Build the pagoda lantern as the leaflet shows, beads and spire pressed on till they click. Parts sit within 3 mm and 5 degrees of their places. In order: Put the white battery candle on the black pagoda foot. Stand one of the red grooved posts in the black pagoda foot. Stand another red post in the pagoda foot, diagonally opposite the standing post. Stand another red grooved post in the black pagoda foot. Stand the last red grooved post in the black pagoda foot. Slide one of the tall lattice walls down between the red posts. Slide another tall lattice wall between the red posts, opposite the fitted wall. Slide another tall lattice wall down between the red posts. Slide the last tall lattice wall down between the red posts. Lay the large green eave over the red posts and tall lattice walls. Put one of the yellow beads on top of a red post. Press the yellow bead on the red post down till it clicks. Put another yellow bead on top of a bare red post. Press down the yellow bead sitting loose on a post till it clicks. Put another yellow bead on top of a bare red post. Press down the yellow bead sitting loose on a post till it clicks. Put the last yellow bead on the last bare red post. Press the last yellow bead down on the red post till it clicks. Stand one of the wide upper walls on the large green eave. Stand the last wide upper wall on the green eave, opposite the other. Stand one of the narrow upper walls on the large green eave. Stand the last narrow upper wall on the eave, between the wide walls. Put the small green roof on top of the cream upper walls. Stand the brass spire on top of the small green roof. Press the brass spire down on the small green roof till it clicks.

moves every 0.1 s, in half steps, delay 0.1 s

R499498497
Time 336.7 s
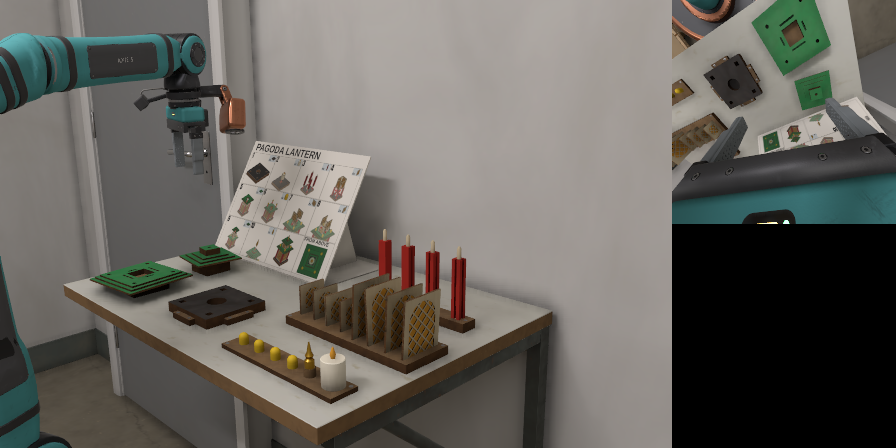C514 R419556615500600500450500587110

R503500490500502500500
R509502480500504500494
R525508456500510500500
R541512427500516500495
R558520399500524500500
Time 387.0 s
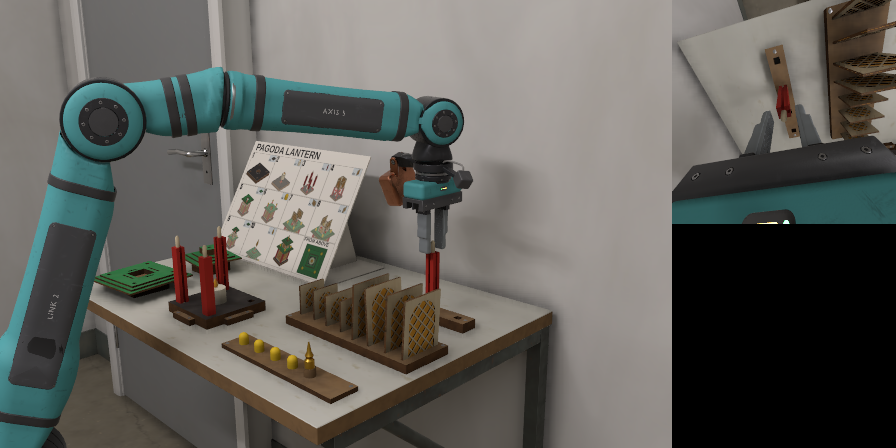C514 R539588560500600500426500433032

R498564499
R496546499
R498524499
hold
hold
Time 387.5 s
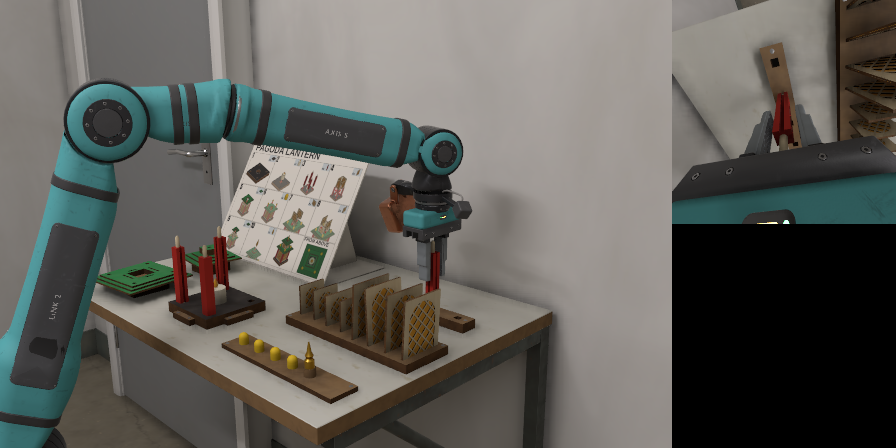C514 R539600560500600500426500433032

hold
R498496499500500500469
hold
hold
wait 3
R497484501
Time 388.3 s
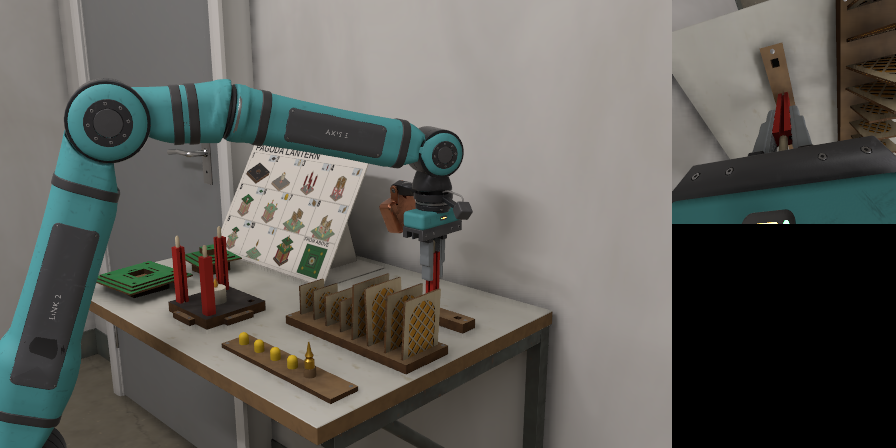C514 R539600560500600500426500433018

R497468501
R496444501
R489428501500504500500
R473418504500512500500
R451422509500524500500
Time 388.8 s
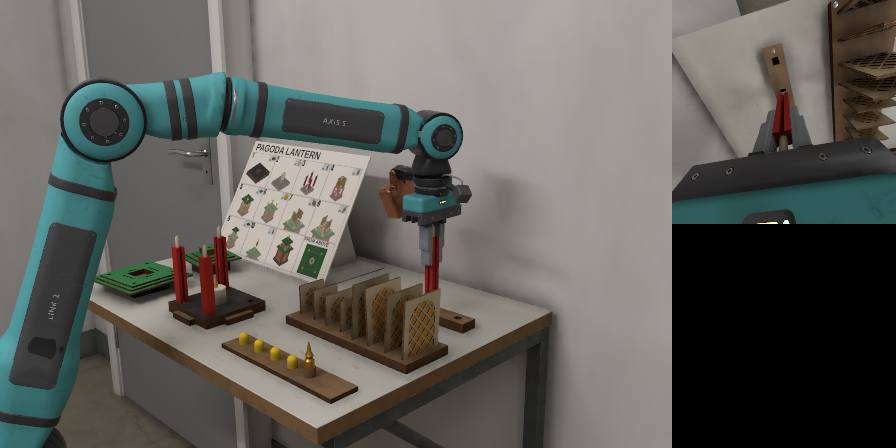C514 R538589560500600500425500434018

R419440516500542500500
R390460521500556500500
R368476524500566500500
R355484524500572500500
R351486525502576501500
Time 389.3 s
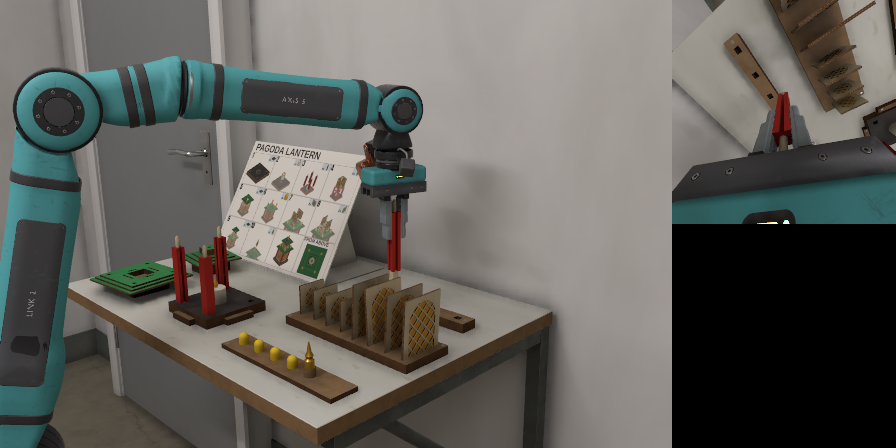C514 R519581564500600500407500464018

R351486525502576501500
R351484525502576501500
R350484527500576500500
R350484527500578500500
R351486525500578500500
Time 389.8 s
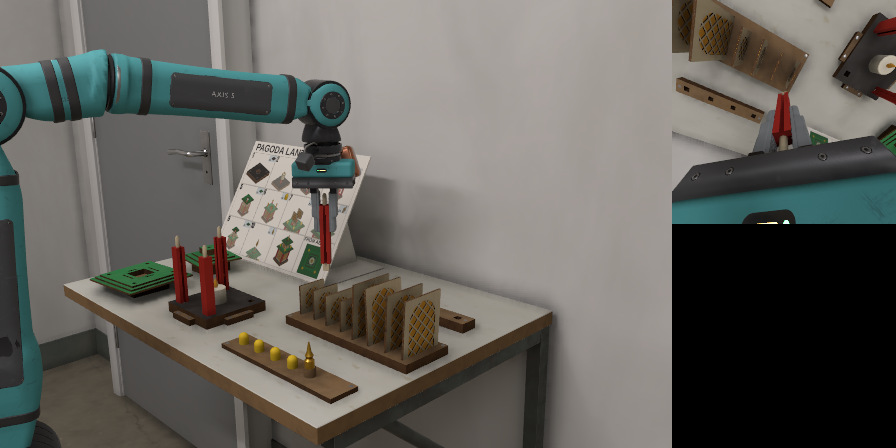C514 R484578570500600500403501525018

R355490524502576501500
R362500523502572501500
R382524519501560503500
R407550514499548502500
R440574510499530502500
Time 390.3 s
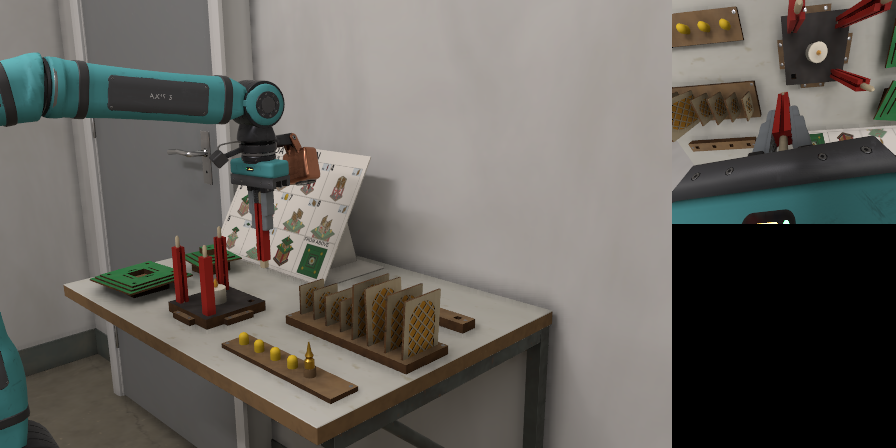C514 R456581575500600500427500568018

R465582505500518500500
R483568501
R492544499
R496520499
hold
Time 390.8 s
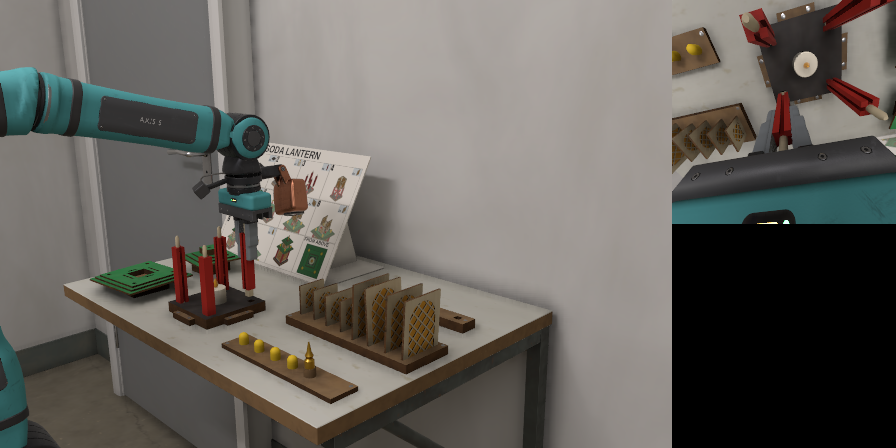C514 R452594576500600500432500574018

hold
R501498498
hold
hold
hold
hold
R499498497
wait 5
R500504500
R500512500
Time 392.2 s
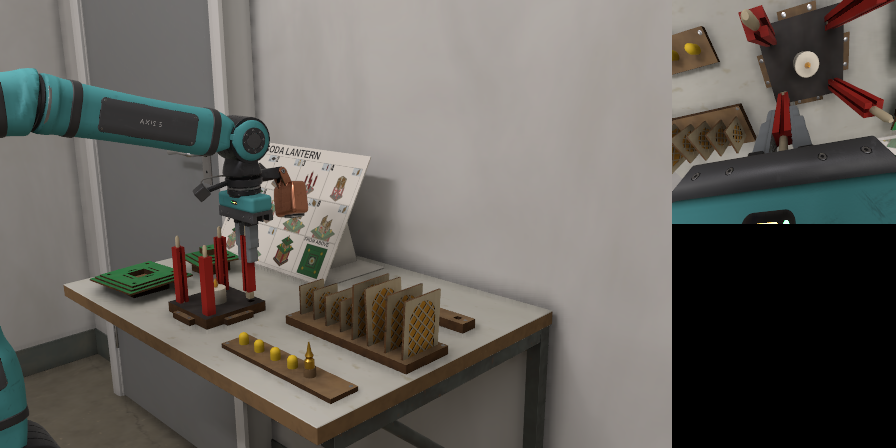C514 R452594576500600500432500574018

R500520500
R499524497
R499522497
R499516497
R498508499
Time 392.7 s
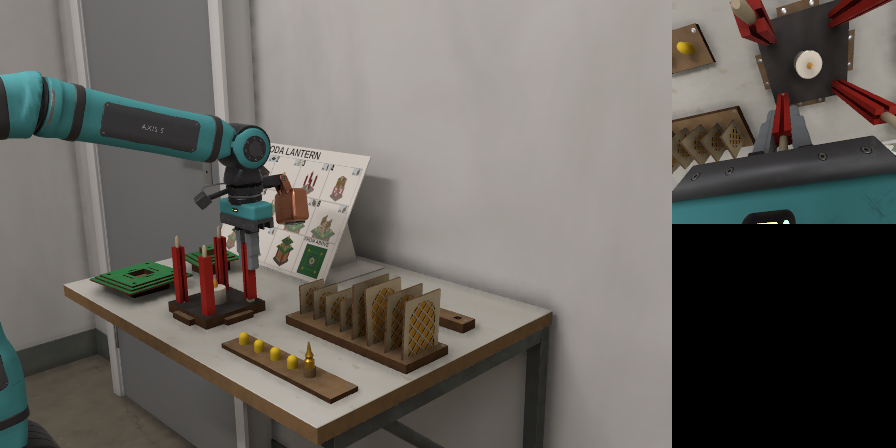C514 R452599576500600500432500574018

hold
hold
hold
R498498499500500500511
hold
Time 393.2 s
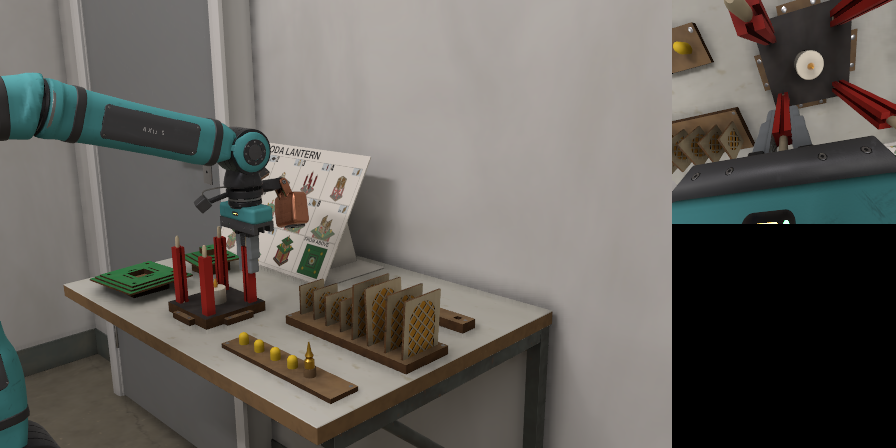C514 R452600576500600500432500574019

hold
hold
hold
hold
hold
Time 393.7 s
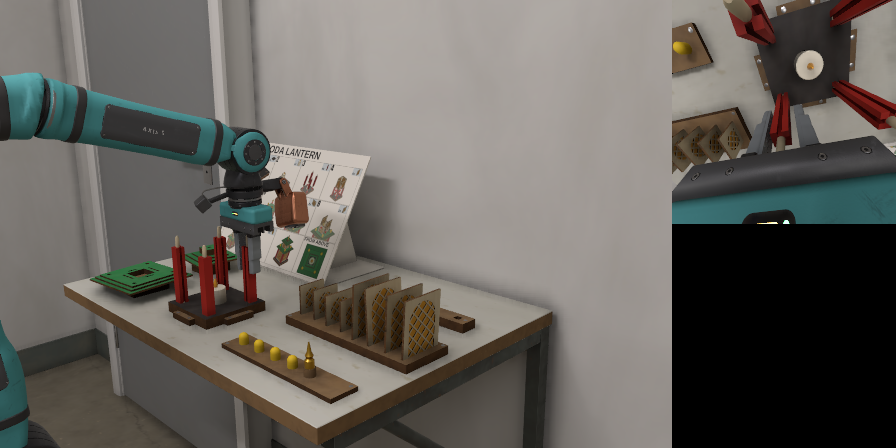C514 R452600576500600500432500574029

hold
hold
R501486498
R501468498
R499436497
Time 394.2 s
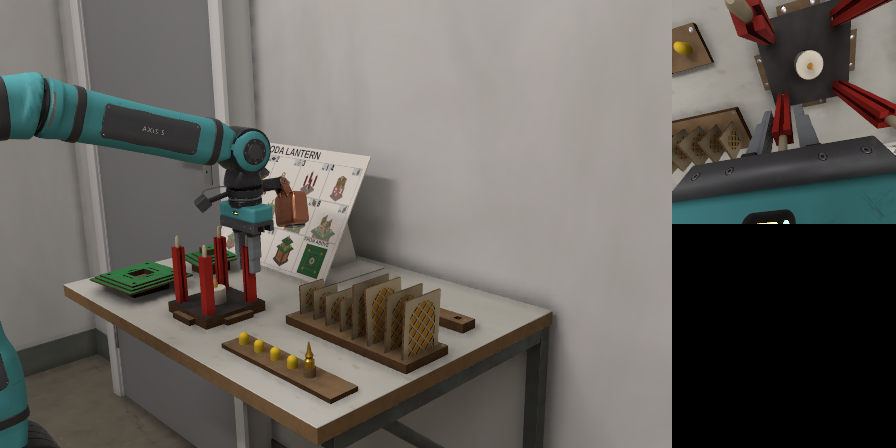C514 R453598576500600500432500574029

R498408499
R499388497
R504380495
R519394485
R539416471500500500497
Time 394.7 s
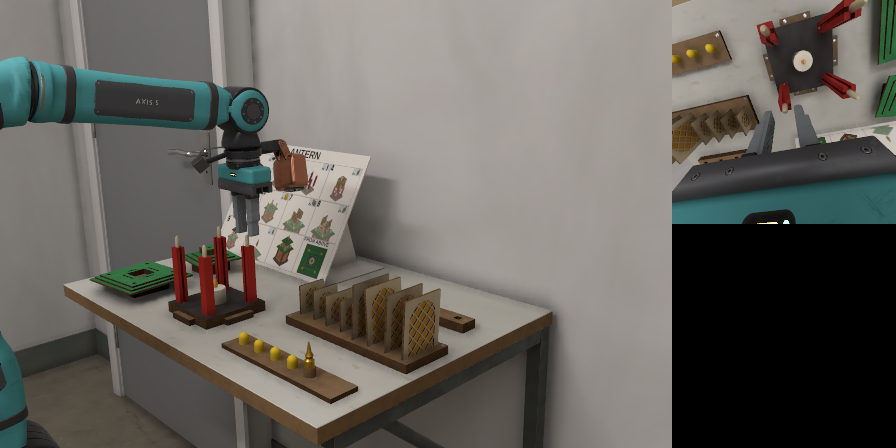C514 R453576575501600500432500573029

R569452451
R594480432
R613502419
R619512412
R621516411
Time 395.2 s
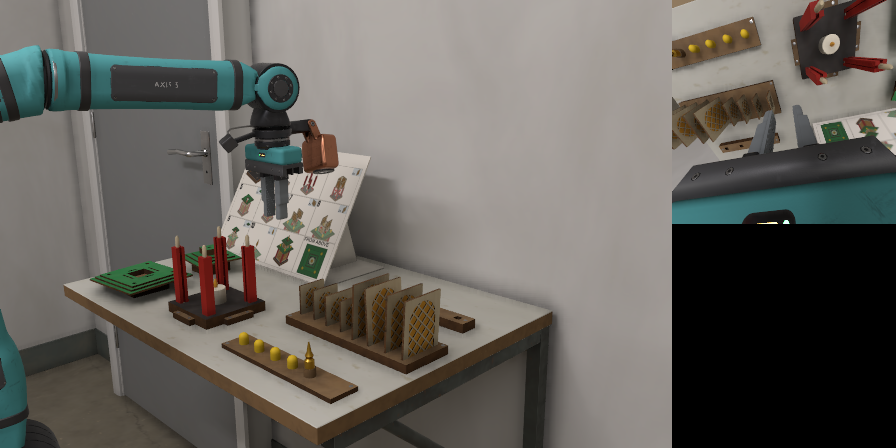C514 R470571563500600500432500574026

R622516409500500500497
R624516410
R621518411
R613528417
R599540427
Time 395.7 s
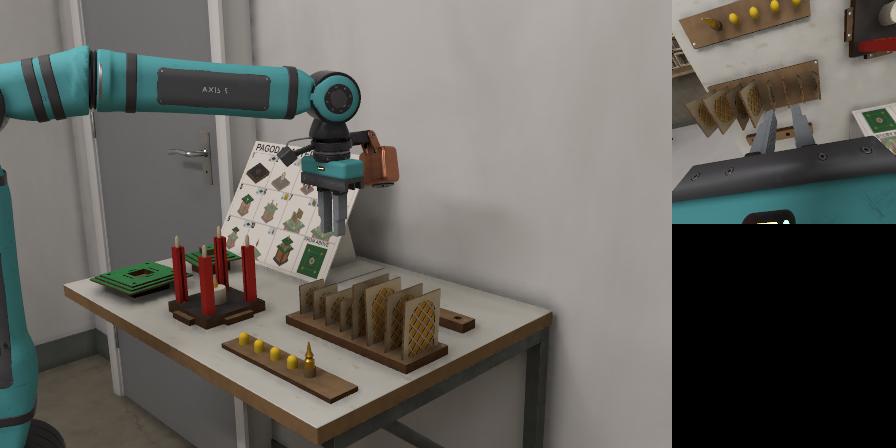C514 R499575543499600501432499574023

R574558446
R547572465
R521564482
R507544492
hold
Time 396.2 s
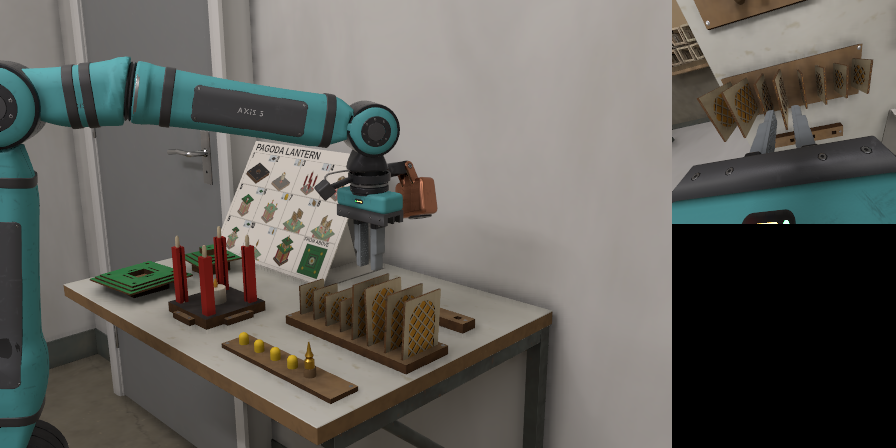C514 R509588535499600501432499574023

R497506501
R497500501
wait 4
R497498501
hold
hold
R497506503
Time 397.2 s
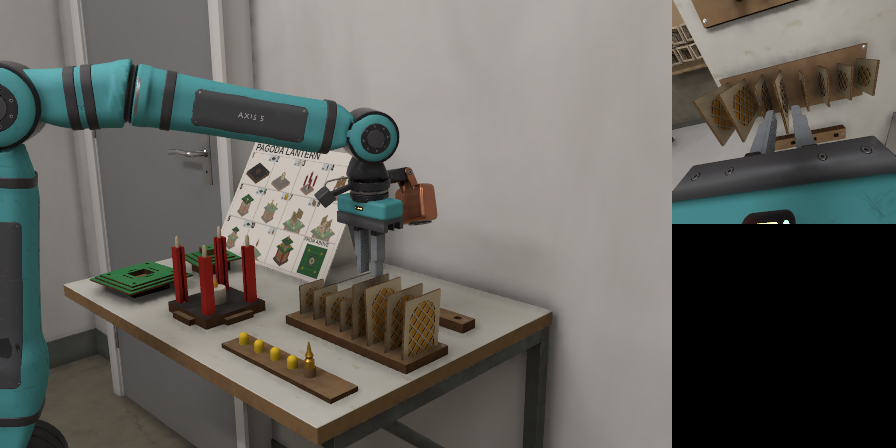C514 R509589535500600500432500574023

R497518503
R495538503
R496552501
R496550501
R498538499
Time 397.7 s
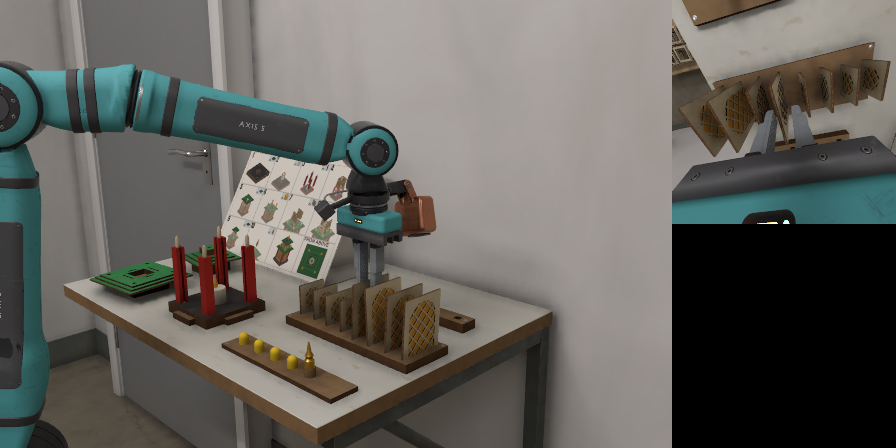C514 R509597536500600500432500574023

R498520499
hold
hold
R497498501500502500478
hold
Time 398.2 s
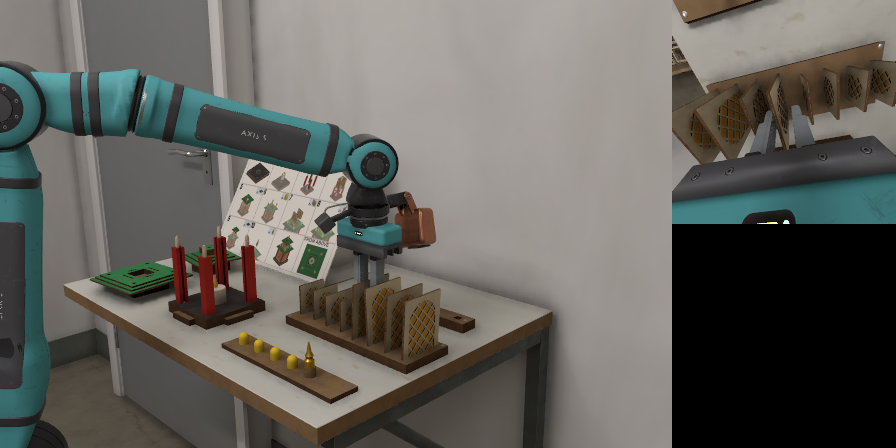C514 R509600536500600500432500574013

hold
hold
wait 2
R498484499
R498468499
R496440501
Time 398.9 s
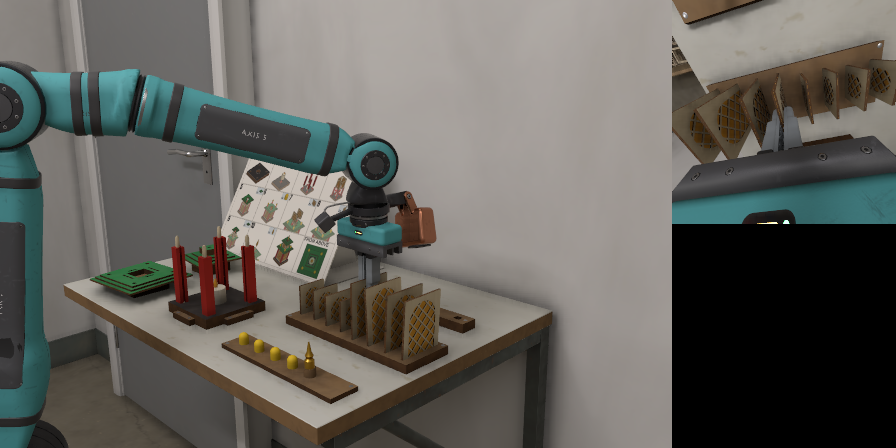C514 R509598536500600500433500574003

R491418503
R472396514
R450384526
R417396540
R393416551
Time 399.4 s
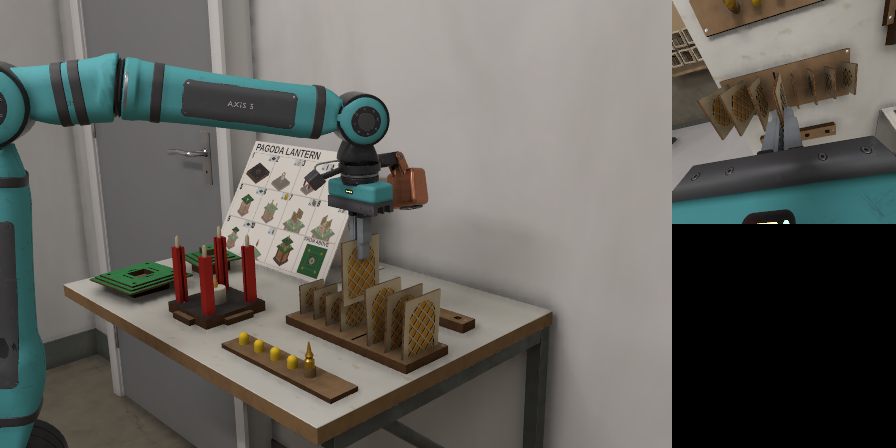C514 R502578539500600500433500574003

R376438558500498500500
R368452562
R366460564
R366462564
R366462564
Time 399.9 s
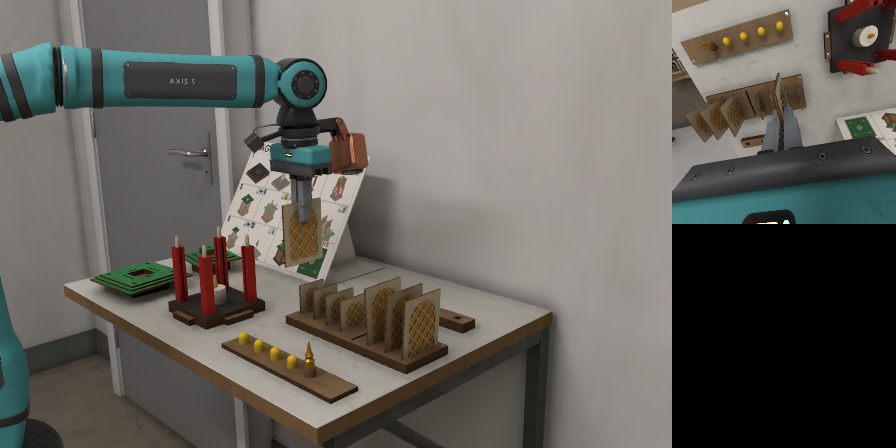C514 R475567553500600500432501574003

R366462564
R370462563
R378466557
R403478546
R428492533
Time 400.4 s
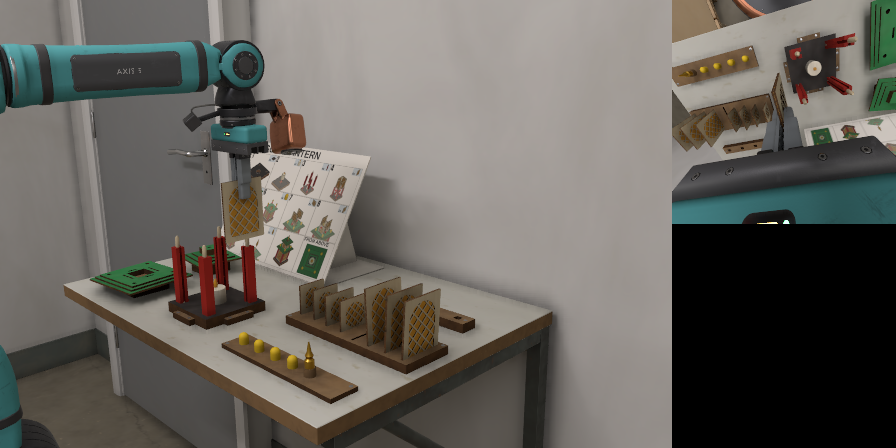C514 R451560564501600500432501573003

R458506520
R480514510
hold
hold
R498500499
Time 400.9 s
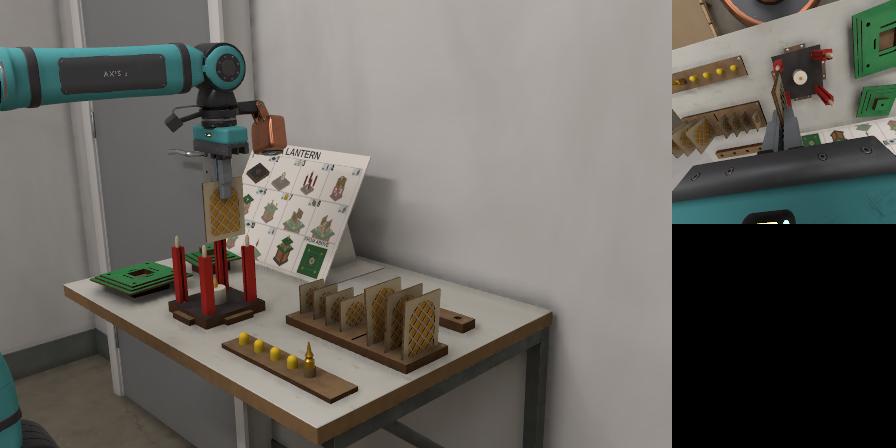C514 R444562568500600500432500574003

hold
hold
hold
hold
R499498497
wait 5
R499508497
R499520497
R499530497
R499534497
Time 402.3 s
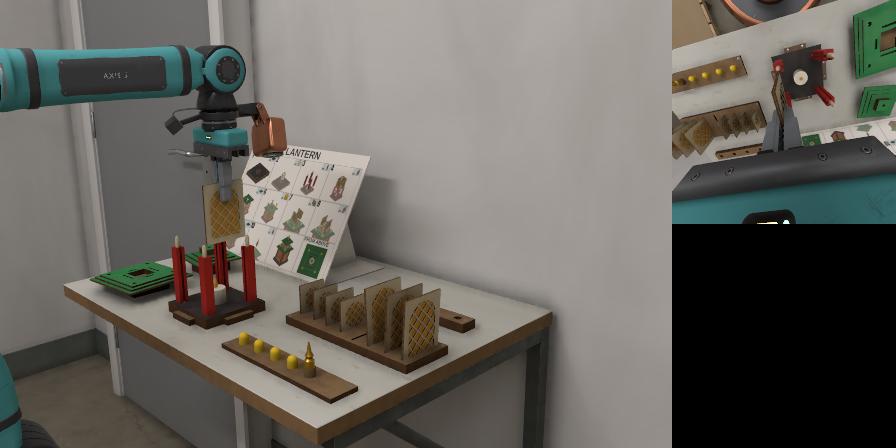C514 R444564568500600500432500574003

R498528499
R498520499
R496510499
hold
hold
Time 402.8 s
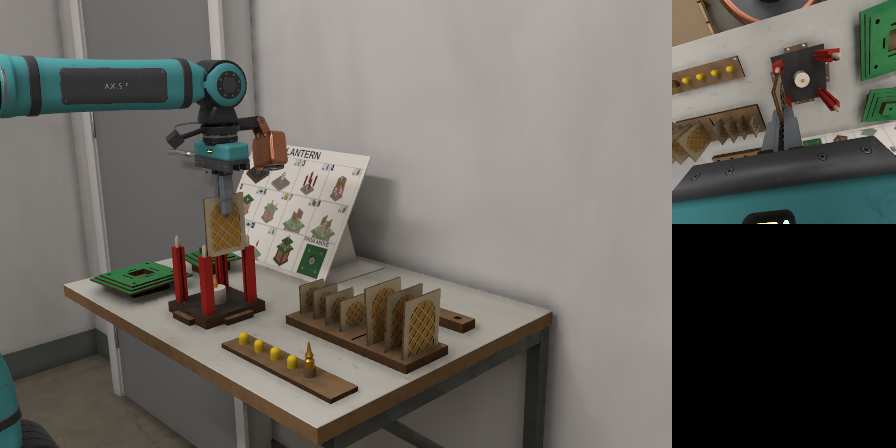C514 R444569568500600500432500574003

hold
R500510500
R498524499
R498550499
R499570497
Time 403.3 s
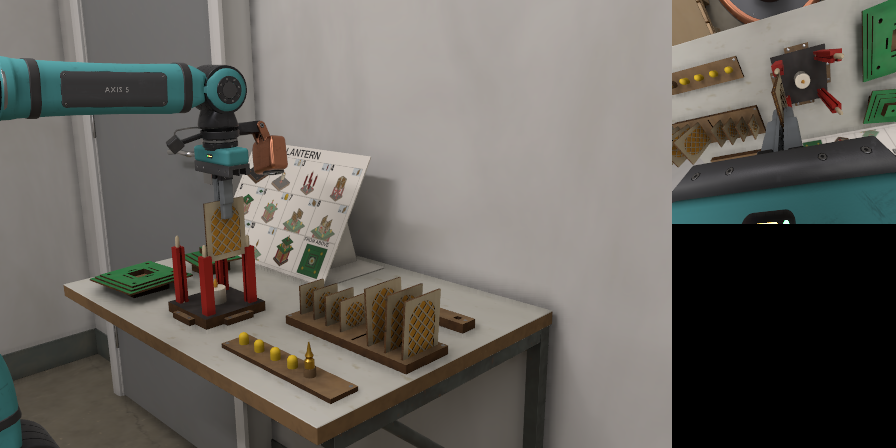C514 R444572568500600500432500574003

R499586497
R499592497
R498586499
R498574499
R498552499
